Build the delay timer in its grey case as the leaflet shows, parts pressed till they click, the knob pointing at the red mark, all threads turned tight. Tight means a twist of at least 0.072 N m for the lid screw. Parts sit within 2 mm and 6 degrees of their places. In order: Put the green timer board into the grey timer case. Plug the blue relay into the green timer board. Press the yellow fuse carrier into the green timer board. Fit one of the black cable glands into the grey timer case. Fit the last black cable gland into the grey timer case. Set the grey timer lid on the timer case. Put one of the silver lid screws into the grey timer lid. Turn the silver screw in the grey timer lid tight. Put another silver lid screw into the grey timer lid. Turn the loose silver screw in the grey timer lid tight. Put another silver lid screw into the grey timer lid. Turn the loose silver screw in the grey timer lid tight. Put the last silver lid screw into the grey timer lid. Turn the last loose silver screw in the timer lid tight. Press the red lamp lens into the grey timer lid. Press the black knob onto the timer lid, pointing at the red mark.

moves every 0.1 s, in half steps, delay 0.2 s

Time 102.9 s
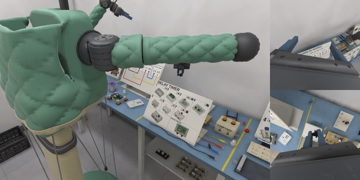C530 R580642561506594534599499485018e603549426 L493548634583550523522509403110e361610635

R392498523502480501500e499506565
R389498520502480501500e497504567
R387498513499480502500e496504568
R384498507499480502500e493504571
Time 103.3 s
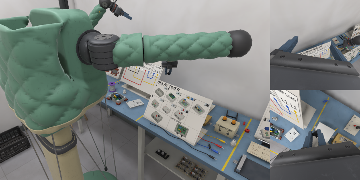C530 R558642567501594534600499499018e602549438 L492548634583550523522509403110e361610635

R387496504500482500500
R382498500500482500500
R385498497500482500500e489512570
R386498496502480501500e484504576
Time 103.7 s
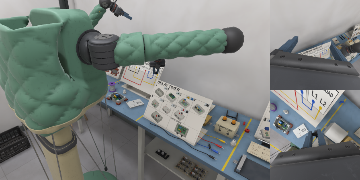C530 R534642569496594534599500513018e601550452 L492548634583550523522509403110e361610635

R385498497502480501500
R389496499500482500500
R389504496500482500500
R391506497500480500500e471516584
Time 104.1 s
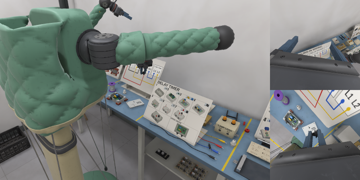C530 R509642569491594533596500526018e597551468 L492548634583550523522509403110e360610635

R397514500500480503500e469518584 Le511508502
R405522499499480502500e467526580
R415530500500482500500e469530571
R420548497502480501500e465546567
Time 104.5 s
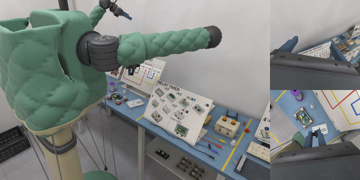C530 R487645569487594531592500539018e591554485 L492547634583550523522509403110e361610635

R432556499502480501500e467546559
R442566499500482500500
R452576500500482500500
R459584501500482500500e473558537
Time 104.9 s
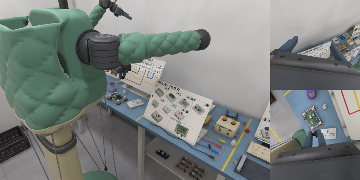C530 R471656570482594529585500552018e584564498 L492548634583550523522509403110e361610635

R465594501502480501500e470558535
R467598501502480501500e468564530
R470592500500482500500e472560526
R473582500501484498500e472550526
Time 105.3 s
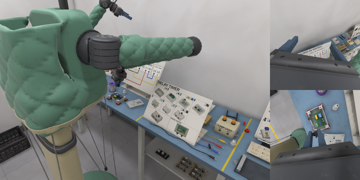C530 R462675571478594526577500564018e578577505 L492548634583550523522509403110e361610635

R479566500501488498500e475538523
R486548498500492500500
R490532499500494500500
R491524498
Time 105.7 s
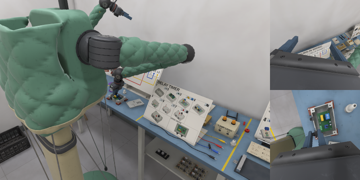C530 R457691572476594524570500571018e573586510 L492548634583550523522509403110e362610635

R494516498
R497512497
R497506497
hold
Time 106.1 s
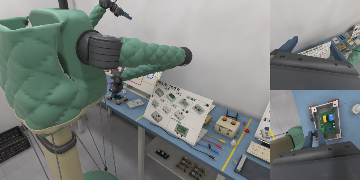C530 R456697572475594523569500573018e571590510 L492548634583550523522509403110e362610635

hold
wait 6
R501498496
R502498494
hold
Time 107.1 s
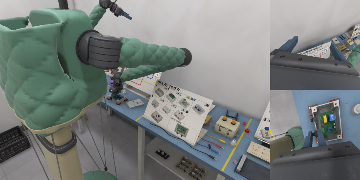C530 R456697572475594523569500573018e571590510 L492548634583550523522509403110e362610635

hold
R500498497
R500500497
R500504497
R501508496
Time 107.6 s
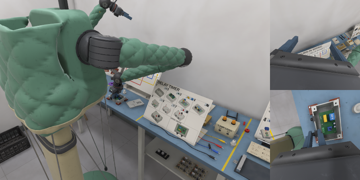C530 R456698572475594523569500573018e571590510 L492548634583550523522509403110e362610635

R501510496
R500508497e496502505
R500506497e495500506
R500504497e496500505
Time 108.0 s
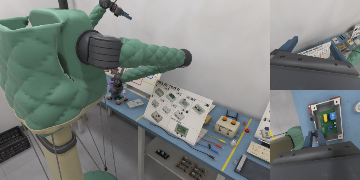C530 R456700571475594523568500573018e571592510 L492548634583550523522509403110e362610635

R500504497e497502503
Re496502505
hold
hold
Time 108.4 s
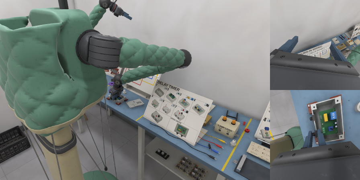C530 R456701571475594523569500573018e571592510 L492548634583550523522509403110e361610635

hold
R500504497
R500512497
R500518497
R500526497
R500532497
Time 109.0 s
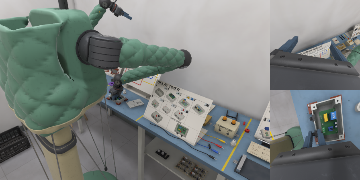C530 R456701571476594524568500573018e570593509 L492547633583550523522509403110e361610635

R501534496e492518503
Re493510505
hold
hold
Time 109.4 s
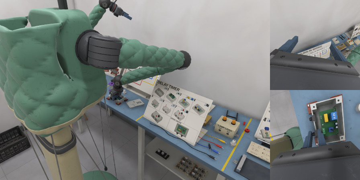C530 R456703572475594524568499573019e570594510 L492548634583550523522509403110e362610635

hold
hold
hold
R501516496
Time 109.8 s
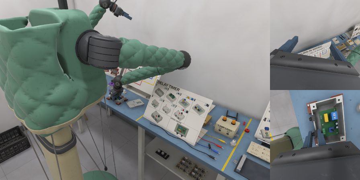C530 R456703572475594524568499573018e570594509 L492548634583550523522509403110e362610635

R503514497
hold
R500514497
R498514496
R498514493
R499514492
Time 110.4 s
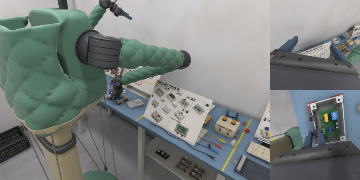C530 R456703572475594524568500573018e570594510 L492548634583550523522509403110e362610635

R501514490
R504514490
R505514491
R505514494
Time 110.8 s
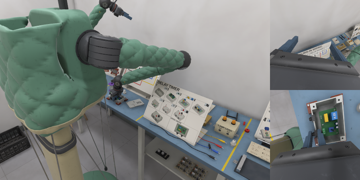C530 R456703572475594524568499573018e570594509 L492548634583550523522509403110e361610635

hold
R504516495
R502518494
hold
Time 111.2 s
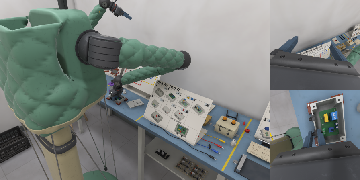C530 R456703572475594524568500573018e570594509 L492547634583550523522509403110e362610635

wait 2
R503516497
R503514500
R501514498
R498514499
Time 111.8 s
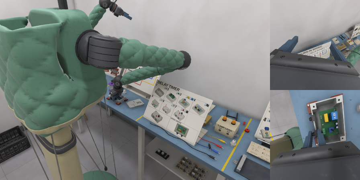C530 R456704572475594524568500573018e570594510 L492548634583550523522509403110e362610635

R497514495
R497514492
R498514490
R501514490
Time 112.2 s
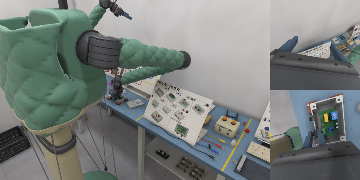C530 R456704572476594524569499573018e570595509 L492548634583550523522509403110e362610635

R504514490
R505514491
R507514492
R507514495
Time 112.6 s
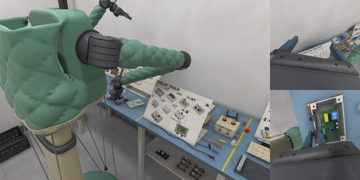C530 R456704572475594524568499573018e570595509 L492548634583550523522509403110e362610635

R504516495
R502516494
Re491508508
R502518494
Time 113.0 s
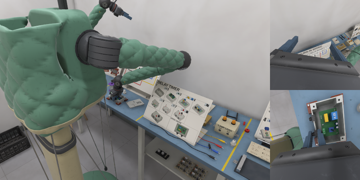C530 R456704572475594524568500573018e570595509 L492547634583550523522509403110e362610635

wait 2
R501516496
R503514497
R501514496
hold
R500514494
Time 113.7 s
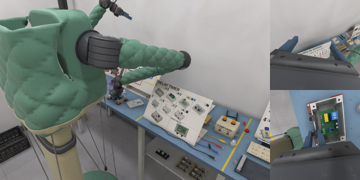C530 R456704572475594524568500573018e570594509 L492548634583550523522509403110e362610635

hold
R499514492
hold
R502514491
R504514493
hold
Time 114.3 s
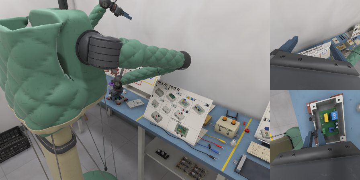C530 R456704572475594524568499573018e570595509 L492548634583550523522509403110e362610635

R504514495
R502516494
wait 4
R501510496e493502508
R501502496e495494509
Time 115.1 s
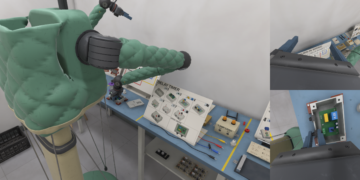C530 R456704572475594524568500573018e570595509 L492548634583550523522509403110e362610635

R501492496e498488509
R500484497e500488506
R498480496e500488506
R498482496e500486506
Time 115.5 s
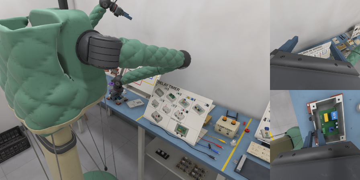C530 R456702572475594523569500573018e570593510 L492548634583550523522509403110e362610635

R498488499
hold
R500498497
hold
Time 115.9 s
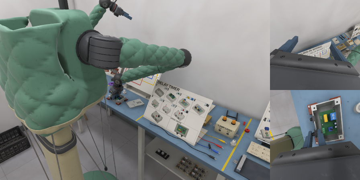C530 R456700572475594523569500573018e570591510 L492547634583550523522509403110e362610635

hold
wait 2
R500498497505500504500
R498498499509500508500
R498498499514500515500
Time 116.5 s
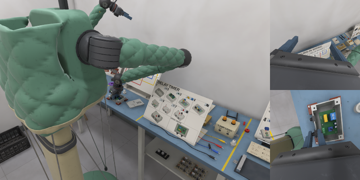C530 R456700572475594524569500573018e571592509 L492548634583550523522509403110e362610635

R500498497518500519500
R500498494521500521500e524542439
R498498496521500521500
R498496499520500520500
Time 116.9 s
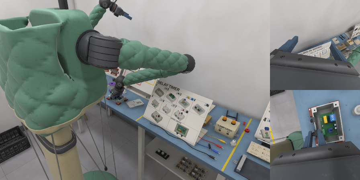C530 R456700572464586535569500573018e576600498 L492548634583550523522509403110e362610635

R498498499518500521500
R498496499518500519500
R498498499515500516500e506544444
R500496497511500512500e501538456
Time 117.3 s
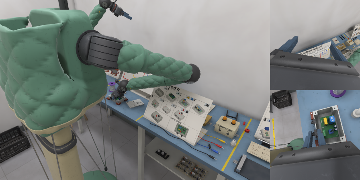C530 R456700572452575545569500573018e579610484 L492548634583550523522509403110e361610635

R500498497508500507500
Re498514487
hold
R500498497
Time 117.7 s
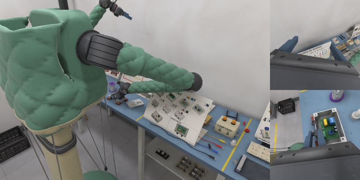C530 R456699572448569549568500573018e579617476 L492548634583550523522509403110e361610635

hold
hold
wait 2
R500504497
R498510499
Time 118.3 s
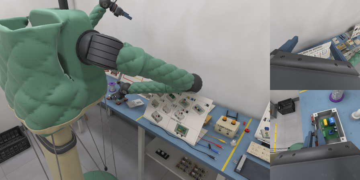C530 R456700572448570550569500573018e579617475 L492548634583550523522509403110e361610635

R498512499
R498510499
hold
R500500497
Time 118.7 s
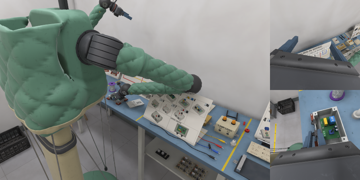C530 R455702572448570549569500573018e578619475 L492548634583550523522509403110e361610635

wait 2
R500504497
R500510497
R500510497
R500508497
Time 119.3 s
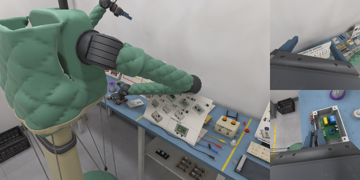C530 R455703572448570549568500573018e578620475 L492548634583550523522509403110e361610635

hold
R500500497
hold
hold
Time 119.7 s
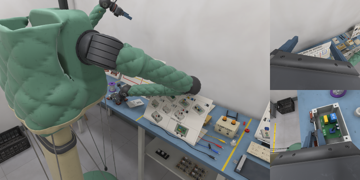C530 R456705572448570549569500573018e578621475 L492548634583550523522509403110e361610635

R500498497500500500510
R500498497500500500505
hold
hold
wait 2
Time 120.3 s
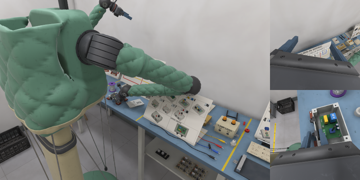C530 R456705572448570549569500573023e578621475 L492548634583550523522509403110e361610635

R500496497498500499500
R500496497495500496500
R500498497489500491500e499466547
R498498496485500484500
R500496497482500479500e491446577
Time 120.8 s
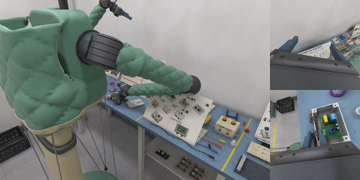C530 R456705572449572548569500573023e578618478 L492548634583550523522509403110e361610635

R501496496480500480500
R501496496482500481500
R501496496485500484500
R501496496489500488500e487466548
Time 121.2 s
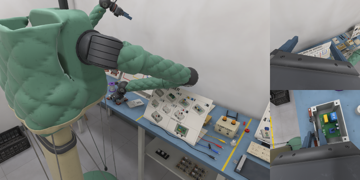C530 R456705572460584538569500573023e576609491 L492548634583550523522509403110e361610635

R501496496494500492500
hold
R500498497498500499500
R501498496
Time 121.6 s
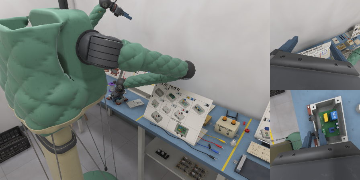C530 R456705572467589532569500573023e574605497 L492548634583550523522509403110e362610635

R500498497500500500477
hold
hold
hold
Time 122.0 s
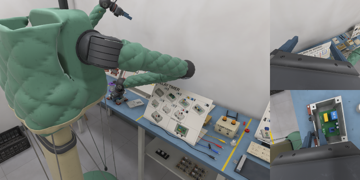C530 R456705572467589531569500573020e574605498 L492548634583550523522509403110e361610635

hold
hold
R500504497
R500508497
R500510497
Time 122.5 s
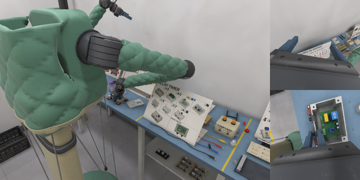C530 R456705572467589531569500573018e574605497 L492548634583550523522509403110e361610635

hold
hold
R500504497
R500498497498500499510
R500498497498500499506
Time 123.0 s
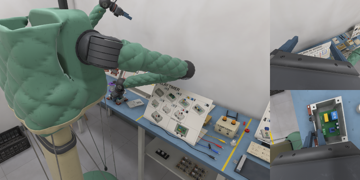C530 R456705572467589532569500573018e574605497 L492548634583550523522509403110e361610635

hold
hold
R498494496
R500484497
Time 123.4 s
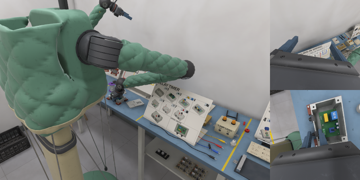C530 R456705572467589531569500573024e574605498 L492548634583550523522509403110e361610635

R501472496500502500500e505480507
R503464497500508500500e507482501
R507464498500516500500e507494492
R508468497500520500500
